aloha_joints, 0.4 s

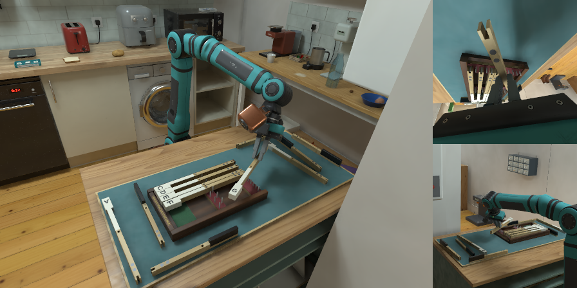R joints -19 2 97 -31 70 78, 722 115 993, 34 -40 -85, 77 64 1, 12. Camera 1342 -302 1520, -77 33 -55, 36 93 4
[-0.335, 0.039, 1.699, -0.543, 1.229, 1.353, 0.10]

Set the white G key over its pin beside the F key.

[-0.178, 0.139, 1.585, -0.563, 1.379, 1.555, 0.00]
